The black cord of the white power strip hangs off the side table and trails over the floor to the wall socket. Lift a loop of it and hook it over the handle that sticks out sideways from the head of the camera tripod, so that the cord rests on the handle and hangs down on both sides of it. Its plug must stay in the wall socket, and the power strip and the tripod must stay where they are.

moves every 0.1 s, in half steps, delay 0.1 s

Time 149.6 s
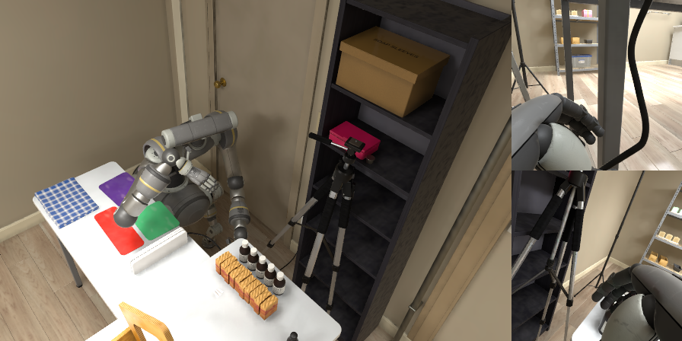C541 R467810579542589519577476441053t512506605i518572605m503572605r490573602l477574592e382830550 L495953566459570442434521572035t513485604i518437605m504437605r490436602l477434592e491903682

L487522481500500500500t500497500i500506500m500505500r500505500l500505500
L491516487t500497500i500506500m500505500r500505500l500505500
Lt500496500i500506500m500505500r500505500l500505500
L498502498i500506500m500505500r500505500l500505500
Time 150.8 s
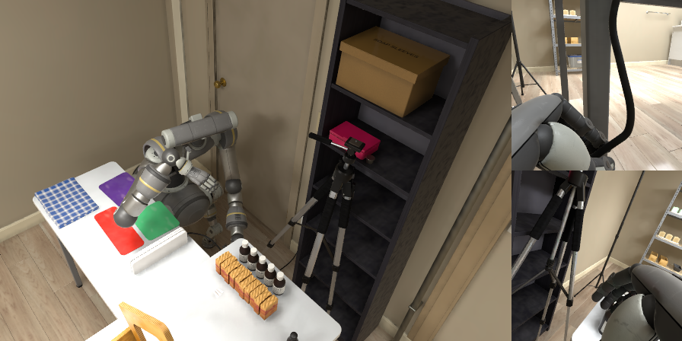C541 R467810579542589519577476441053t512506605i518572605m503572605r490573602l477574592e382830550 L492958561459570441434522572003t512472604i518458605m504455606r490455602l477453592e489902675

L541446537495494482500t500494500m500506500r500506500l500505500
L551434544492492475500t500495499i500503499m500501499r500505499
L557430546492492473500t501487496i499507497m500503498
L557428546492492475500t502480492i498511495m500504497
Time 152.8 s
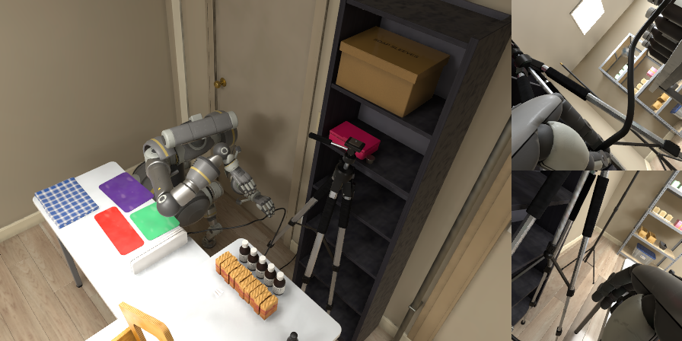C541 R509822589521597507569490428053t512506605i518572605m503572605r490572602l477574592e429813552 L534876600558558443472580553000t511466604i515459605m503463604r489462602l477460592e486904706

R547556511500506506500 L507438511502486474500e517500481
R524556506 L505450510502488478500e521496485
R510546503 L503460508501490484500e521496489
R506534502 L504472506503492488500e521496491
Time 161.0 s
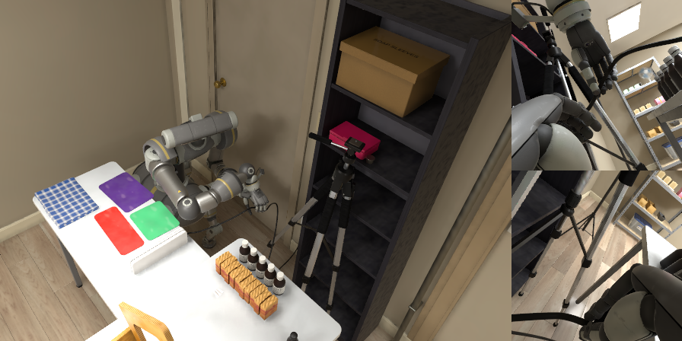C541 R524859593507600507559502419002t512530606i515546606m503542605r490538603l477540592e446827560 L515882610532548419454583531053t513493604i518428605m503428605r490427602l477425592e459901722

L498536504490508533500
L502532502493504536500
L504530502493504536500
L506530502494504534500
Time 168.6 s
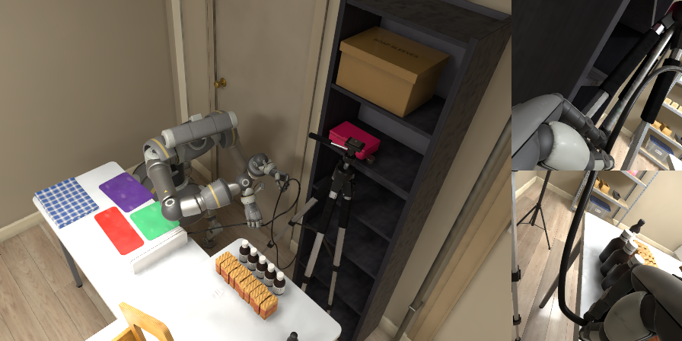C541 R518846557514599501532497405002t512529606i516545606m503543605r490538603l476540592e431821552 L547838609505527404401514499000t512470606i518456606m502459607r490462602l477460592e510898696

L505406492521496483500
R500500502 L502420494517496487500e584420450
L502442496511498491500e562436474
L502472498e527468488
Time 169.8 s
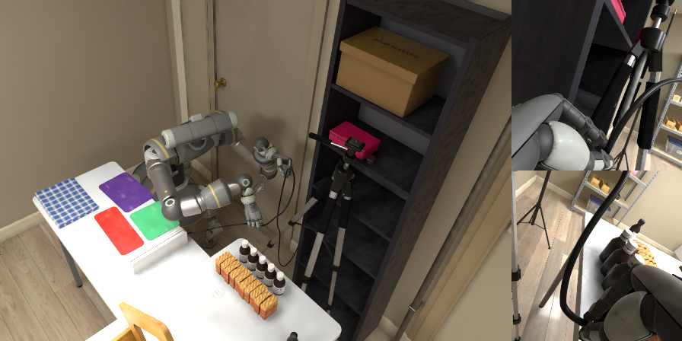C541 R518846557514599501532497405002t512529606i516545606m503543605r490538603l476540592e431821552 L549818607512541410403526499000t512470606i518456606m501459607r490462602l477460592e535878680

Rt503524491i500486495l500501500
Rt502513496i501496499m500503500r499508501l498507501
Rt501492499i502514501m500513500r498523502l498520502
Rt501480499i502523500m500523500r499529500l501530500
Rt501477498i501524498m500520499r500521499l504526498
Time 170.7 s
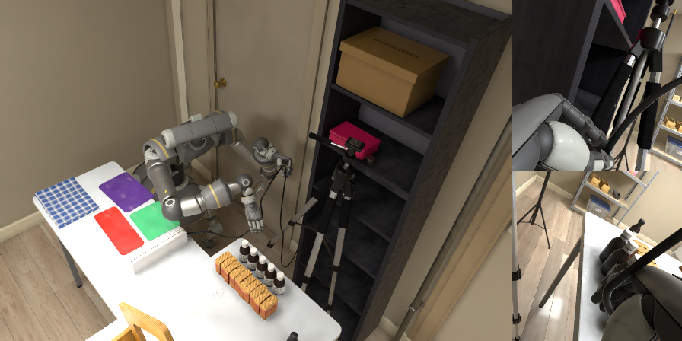C541 R518846557514599501532497405049t513508604i518570605m503570605r489568602l477573592e431821552 L549818607512541410403526499000t512470606i518457606m501458607r490462602l477460592e534878680

hold
L500496500
L498482494505500492500
R496496500 L495464488509500483500
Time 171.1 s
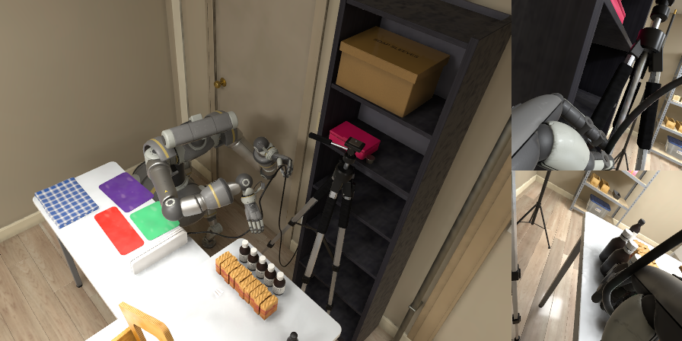C541 R518846557514599501532497405051t513508604i517571605m503571605r489571602l477572592e431821552 L549818607512541410403526499000t512470606i518457606m501458607r490462602l477460592e535878680

R488478499 L493444483512498475500
R476458498 L491432481512498469500
R464436497 L491428479514500467500
R456424497 L491428479516500467500e532426474
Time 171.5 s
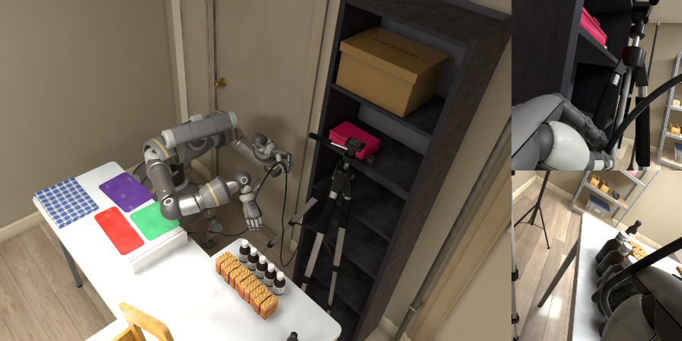C541 R516842557514599501532497405051t513508604i517571605m503571605r489571602l476572592e429819552 L548807604521545413410543501000t512470606i518457606m501458607r490462602l477460592e541867674

R446424500498500498500 L493428479514500469500e530426478
R437430508498496498500e447460490 L495430480514500469500e524430480
R431442515494488494500e426460491 L497432480514500467500e519434481
R422450523491482487500 L497428482515500465500e515436487
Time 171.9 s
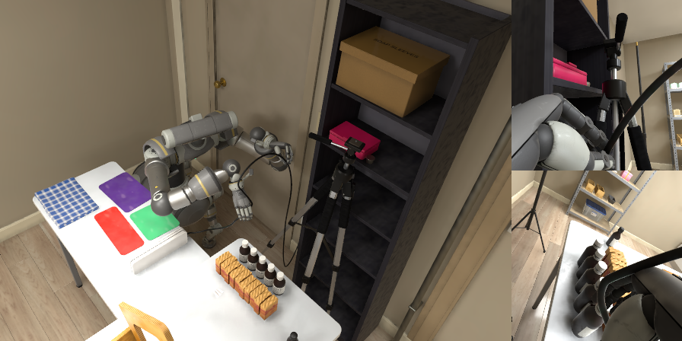C541 R504826557515599501533496406051t513508604i517571605m503571605r489571602l476572592e420811550 L547791599533549419423563507000t512470606i518457606m501458607r490462602l477460592e547851668

R418460526491480487500 L499428482512500467500i498513495e513438491
R416464528491478487500 L503430480512500467500
R418468528491478487500 L509432481512500467500
R418468528491480487500e414516504 L507432484512500467500
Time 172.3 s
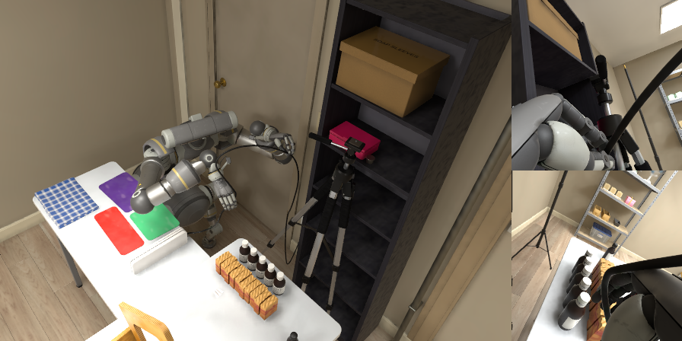C541 R487816562525597496546485412051t513508604i517571605m503571605r489571602l476572592e400808548 L548776595546547424442580514000t512471606i518458606m501459607r490462602l477460592e550837666

R428470525493482489500e423514509 L505440488510500471500
R442476520495486492500 L505452488508500476500
R457482515494490494500 L505464490505500482500
R469488510496492496500 L502474494505500488500
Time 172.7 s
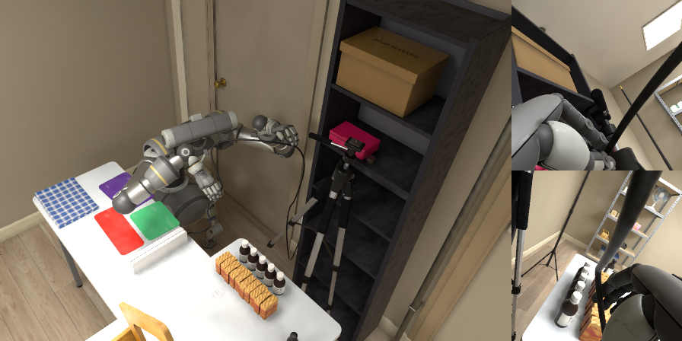C541 R471810568534594494555475421051t513508604i517571605m503571605r489571602l476572592e383810550 L549762592555542428460589521000t512472606i518459605m502460606r490462602l477460592e551827665

R484494505 L502486496502500494500
hold
hold
hold
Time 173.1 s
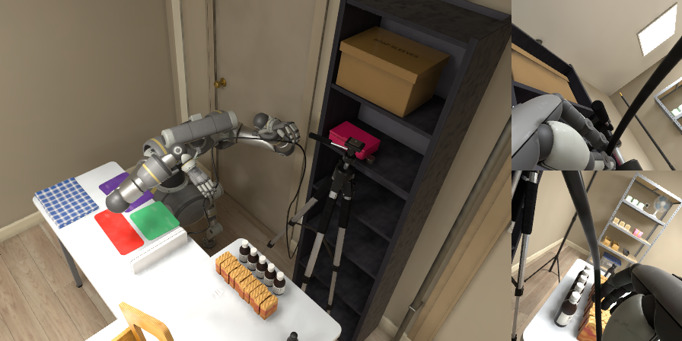C541 R467808569536593494558472423051t513508604i517571605m503571605r489571602l476572592e377811552 L550759591558540429465591523000t512472606i518459605m502461606r490462602l477460592e551824665

L500498502500500498500
Ri500506500m500508500r500508500l502501500
Rr501508500l502507498 L500500500
Ri501508499m501508500r500508500l500507498
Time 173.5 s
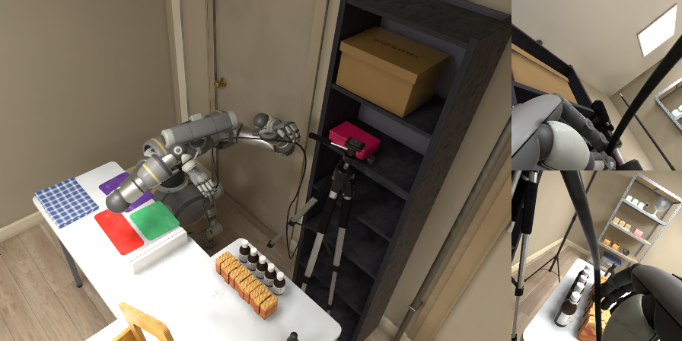C541 R467808569536593494558473423054t513508604i518574605m503575605r489575603l477573592e377811552 L550759591558540429466591523000t512472606i518459605m502461606r490462602l477460592e551825665

Ri501508499m501508500r499508499l498506498
R500500500i501508498m500508499r499508499l497504498
Ri501508498m500508499r499508499l498504498
Ri501508498m500508499r499508498l498505498
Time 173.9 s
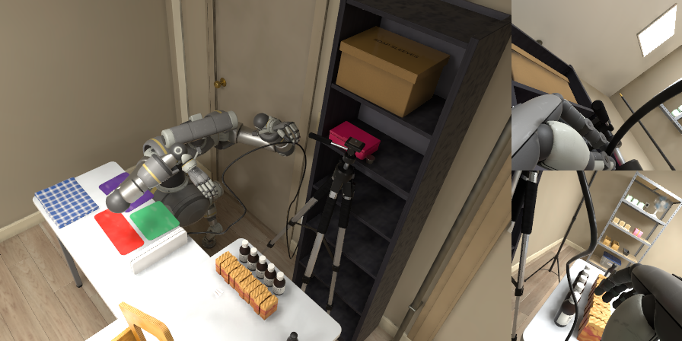C541 R467808569536593494558473423063t513508604i518583604m504584605r489584602l476580589e378811552 L550759591558540429466591523000t512472606i518459605m502461606r490462602l477460592e551825665

Ri501508498m500508499r499508498l498506497
Ri501508497m500508498r499508498l499505497
Ri501507497m500508498r500508497
Ri501507497m500508498r500508497
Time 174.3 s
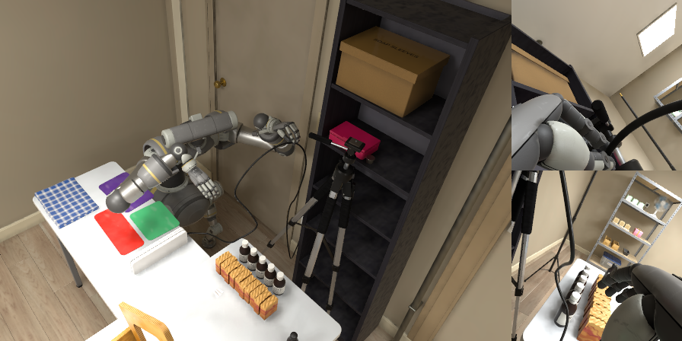C541 R467808569536593494558473423073t513508604i520593601m504594604r488594600l474586587e377811552 L550759591558540429466591523000t512472606i518459605m502461606r490462602l477460592e551825665

Ri500507496m500508497r500507496
Ri500507496m500508497r499507496
Ri500507496m500508497r499507496
Ri501507495m500507496r499507496
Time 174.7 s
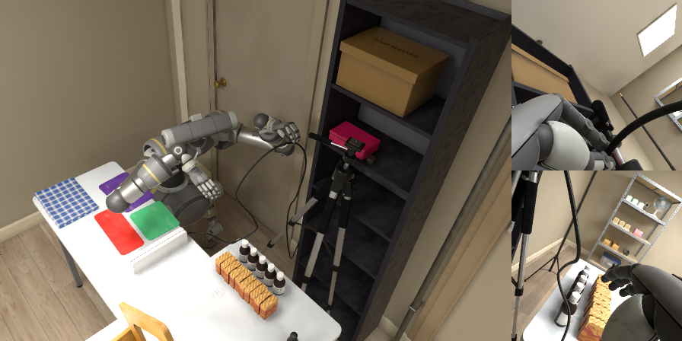C541 R467808569536593494558473423081t513508604i520601597m504604600r487603595l475586587e377811552 L550759591558540429466591523000t512472606i518459605m502461606r490462602l477460592e551825665

Ri501507496m500506497r499506496
Ri501507495m500505497r500505497
Ri501506495m500503499r500504498
Ri500504496m500502499r500503498
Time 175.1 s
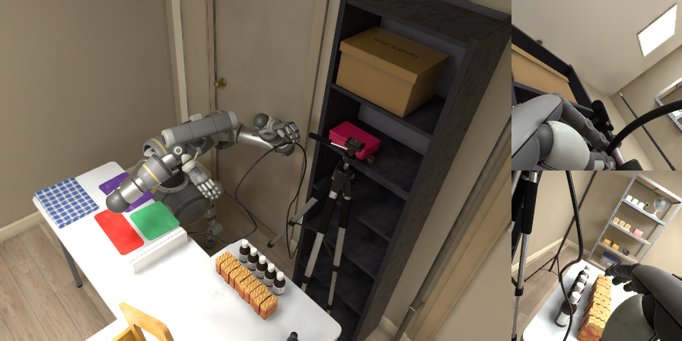C541 R467808569536593494558473423081t513508604i521611591m504612597r486611591l475586587e377811552 L550759591558540429466591523000t512472606i518459605m502461606r490462602l477460592e551825665

Ri500504496m500502499r500503498
Rr500503497l499502499
Rm500502500
Rr500502498l499502499 L502488502498498496500
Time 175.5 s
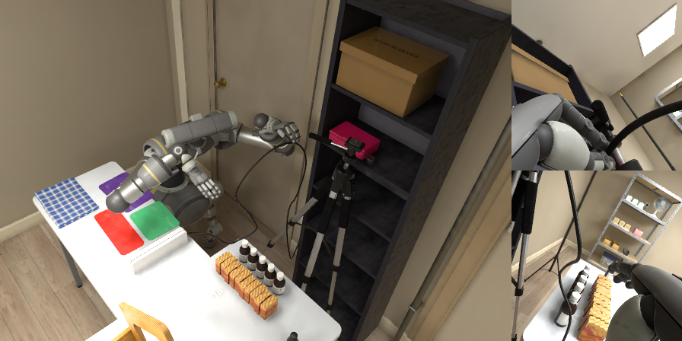C541 R467808569536593494558473423081t513508604i521616587m504615595r486615588l474587587e377811552 L550759591558540429466591523000t512472606i518459605m502461606r490462602l477460592e551825665

Rm500502499r500501500l499502499 L508468503497494492500
Rm500503498l499502498 L514448503495490486500
L518432505493486479500e500462500
Rl500502498 L524424506492484475500e500458502
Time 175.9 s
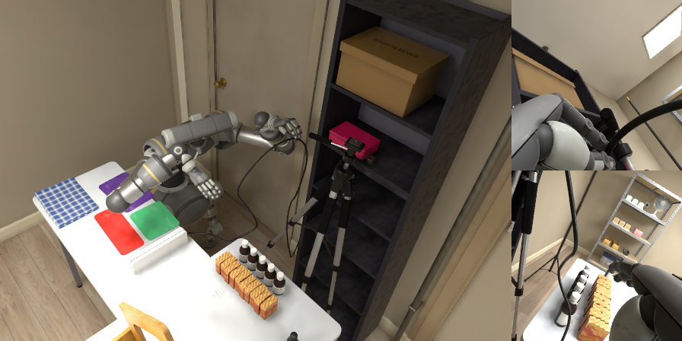C541 R467808569536593494558473423081t513507604i521616586m504617595r486617587l473589585e377811552 L552752592563534431471594520000t512472606i518459605m502461606r490462602l477460592e551821664

Rm500501499r500500499 L528422504490484473500e496462498
Rm500501499l499502499 L530436496493488479500e496472498
Rm500501500l499502499 L537456489497492488500e496480496
Rl499502499 L537476485e496490496
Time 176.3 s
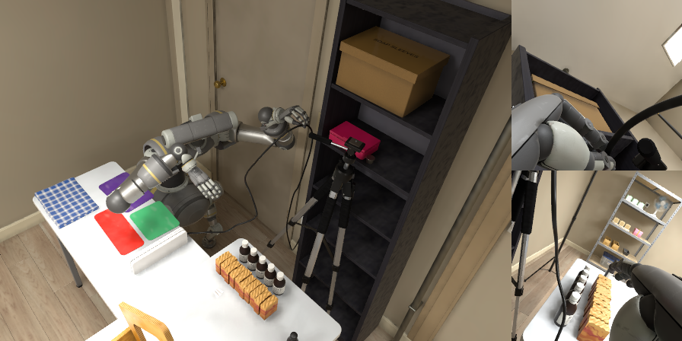C541 R467808569536593494558473423081t513508604i521616586m504619593r486617587l474589585e378811551 L559736592575519437485598512000t512472606i518458605m502462606r490462602l477460592e550813664

Rm500501500r500500501l500502498 L531488484498500498500e496496494
Rm500502499l500502498 L519492491e498498498
Rr500500501
Rm500502498
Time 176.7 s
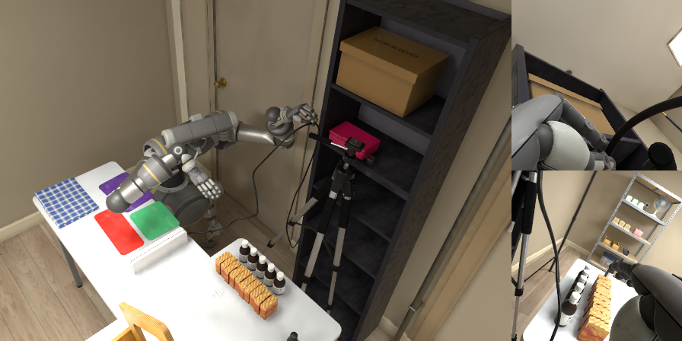C541 R467808569536593494558473423081t513508604i521616586m504621593r486617587l473590585e378811551 L565733589577516438487599510000t512472606i518458605m502462605r490462602l477460592e550812663

L498498500
Rm500501499r500500499
Rr500501499
Rr500500499 L506498496
L519498487
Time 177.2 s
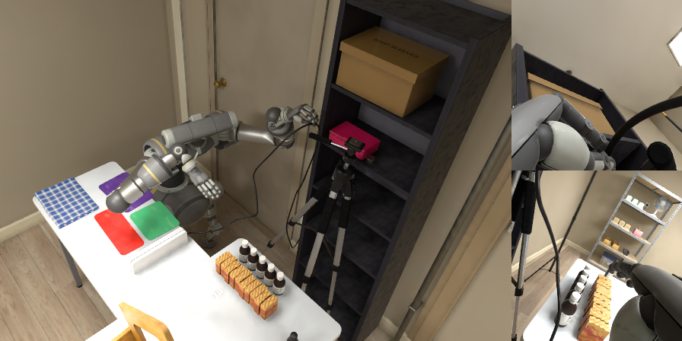C541 R467808569536593494558473423081t513508604i521616586m504623591r486617587l473590585e377811552 L566733589577516438487599510000t512472606i518458605m502462605r490462602l477460592e550812663

L534500478
L544500471
L550498469500500498500
L552498470
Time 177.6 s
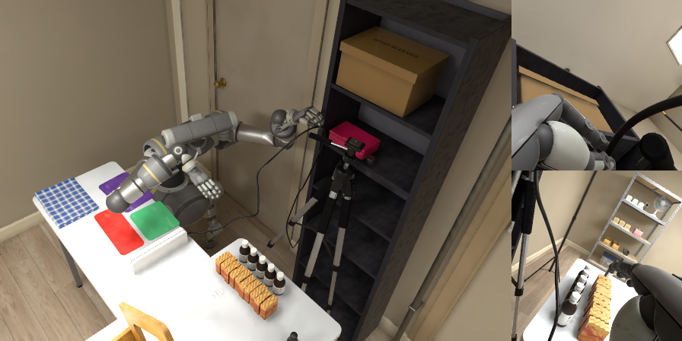C541 R467808569536593494558473423081t513508604i521616586m504623591r486617586l473590584e377811552 L573733584577517438487599510000t512472606i518458605m502462605r490462602l477460592e549812661

L544504473e496496494
L529516480e500506498
L517522491e504514502
L506522496
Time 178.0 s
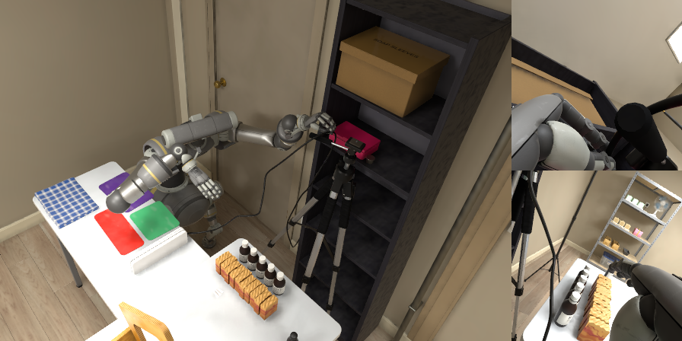C541 R467808569536593494558473423081t513508604i521616586m504623591r486617586l473590584e378811551 L582735578577516438488599510000t512472606i518458605m503463605r490462602l477460592e548812660

L502516500
hold
hold
Rl499502498
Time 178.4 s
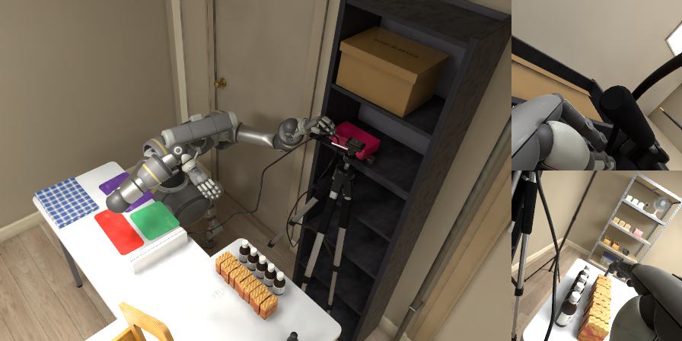C541 R467808569536593494558473423081t513508604i521616586m504623591r486617586l473591584e378811551 L583738578577516438488599510000t512472606i518458605m503463605r490462602l477460592e549814660

hold
L502502498
hold
hold
hold
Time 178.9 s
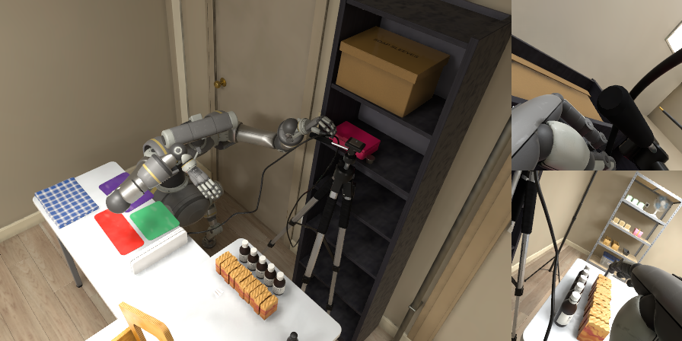C541 R467808569536593494558473423081t513508604i521616586m504623591r486617586l473590584e378811551 L583739578577516438488599510000t513472606i518458605m503463605r490462602l477460592e549815660

L500498500
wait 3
L500502500500500500500
Lt502480492i499507497m501500499r499496501l499496501
Lt501497497i500489501m499486501r499484502l497486502
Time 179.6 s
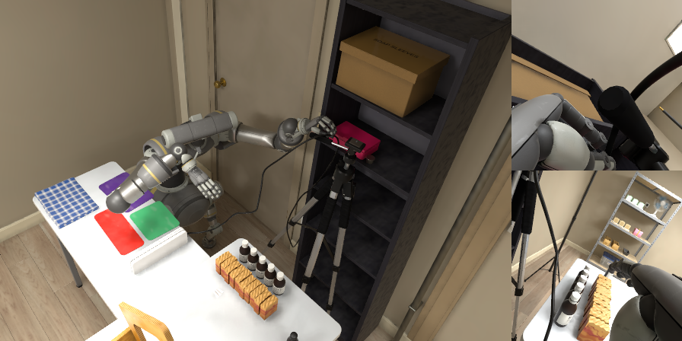C541 R467808569536593494558473423081t513508604i521616586m504623591r486617586l473591584e378811551 L583738578577516438488599510000t512472606i518458605m503463605r490462602l477460592e549814660

L502500498t500513498i500479501m500475502r498475502l499476501
Lt499516498i500476500m500472501r500474500l501479499
Lt499518499i500480498m501482499r501485498l502486498
Lt499512499i500490498m501491499r502492498l502493499
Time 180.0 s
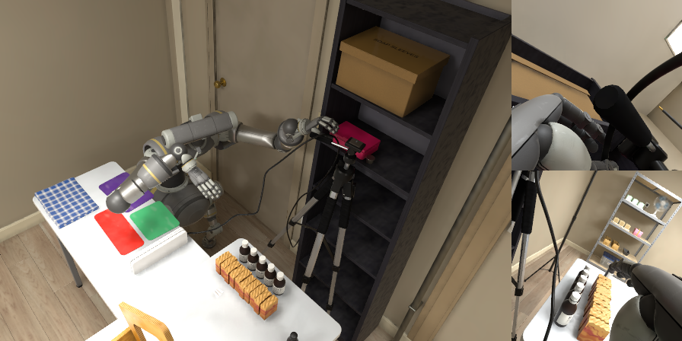C541 R467808569536593494558473423081t513508604i521616586m504623591r486617586l473591584e378811551 L583739578577516438488599510028t513481605i518442607m502441607r488439604l475439594e549815660

Lt500503500l501494499
Rl499502498
hold
Lt500498500
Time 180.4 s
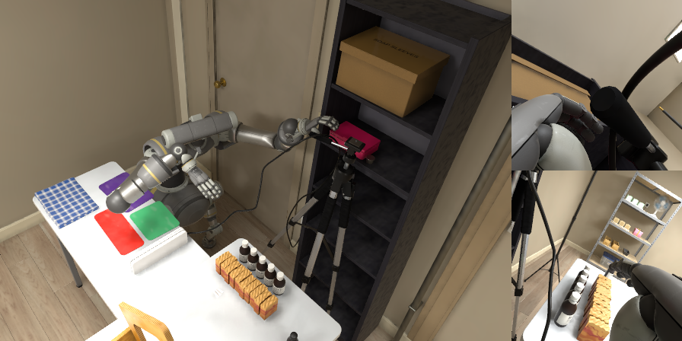C541 R467808569536593494558473423081t513508604i521616586m504623591r486617586l473591584e378811551 L583739578577516438488599510047t513491604i518432605m503432606r490431602l477430592e549814660

Lt500499500
hold
hold
hold
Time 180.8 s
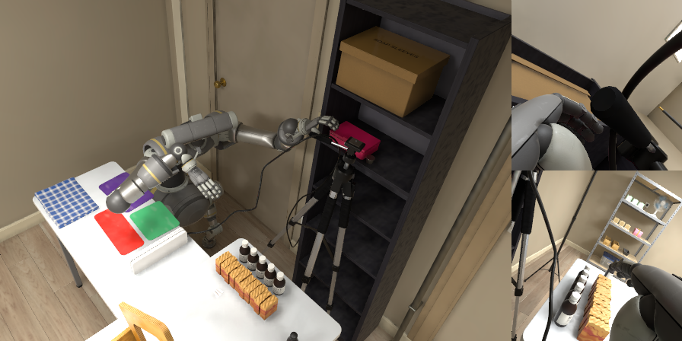C541 R467808569536593494558473423081t513508604i521616586m504623591r486617586l473591584e378811551 L583739578577516438488599510045t513490604i518432605m503432606r490431602l477430592e549814660

L487504511
L468512524
L449516540502500500500
L432518551504502502500e516516533
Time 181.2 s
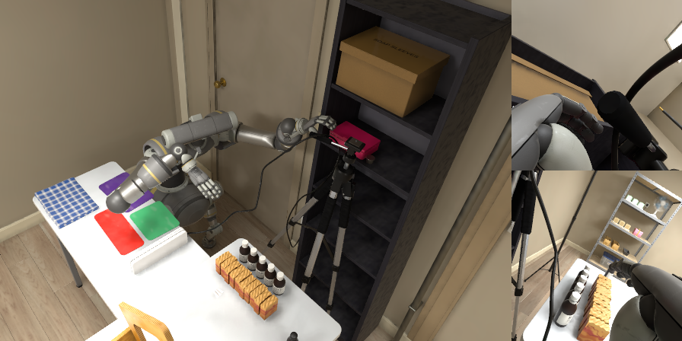C541 R467808569536593494558473423081t513508604i521616586m504623591r486617586l473591584e378811551 L578740582577516438488599510045t513490604i518432605m503432606r490431602l477430592e550818663

L422518557504504504500e514510535
L420518558506506504500e512506531
L422516559506508506500e510502527
L424516557506508506500e507496521
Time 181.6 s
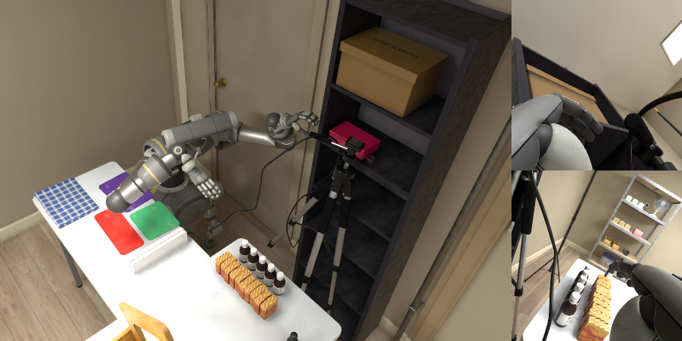C541 R467808569536593494558473423081t513508604i521616586m504623591r486617586l472592583e378811551 L563744593575519436486598513045t513490604i518432605m503432606r490431602l477430592e553819669

L430514553506506504500e505492518
L438512548506506504500
L453510535504504504500
Rl499502498 L468508522504504504500
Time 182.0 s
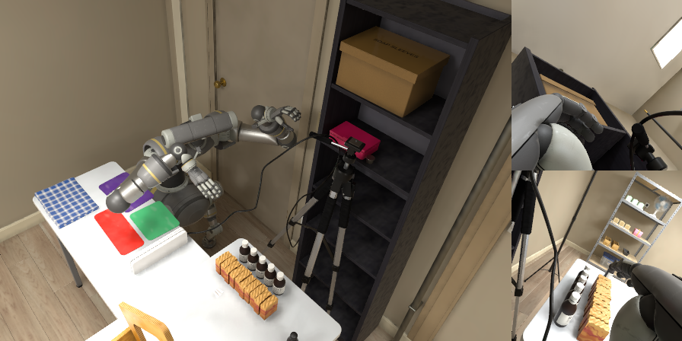C541 R467808569536593494558473423081t513508604i521616586m504623591r486617586l472592583e378811551 L547747605570525433483597518045t513490604i518432605m503432606r490431602l477430592e554818673

L481502513
hold
L498500500
Rl500502498
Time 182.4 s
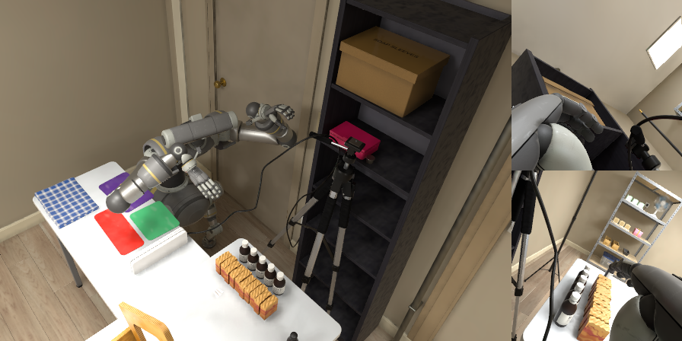C541 R467808569536593494558473423081t513508604i521616586m504623591r486617586l472592583e378811551 L543748608568527432482596520045t513490604i518432605m503432606r490431602l477430592e554817673

hold
hold
hold
hold
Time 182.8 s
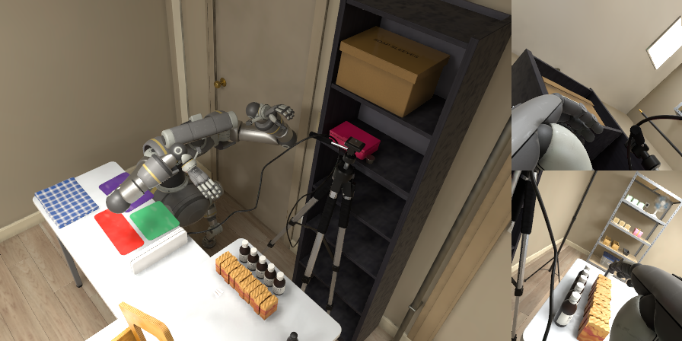C541 R467808569536593494558473423081t513508604i521616586m504623591r486617586l473591584e378811551 L543748608568527432482596520045t513490604i518432605m503432606r490431602l477430592e554817673

hold
hold
hold
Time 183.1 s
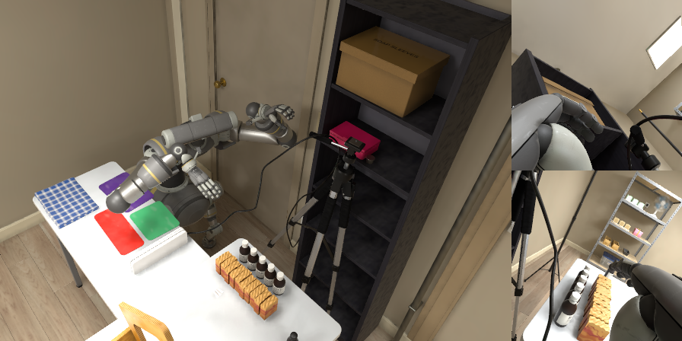C541 R467808569536593494558473423081t513508604i521616586m504623591r486617586l473591584e378811551 L543748608568527432482596520045t513490604i518432605m503432606r490431602l477430592e554817673

hold
hold
hold
hold
hold
hold
hold
hold
hold
hold
Rl499502498
done
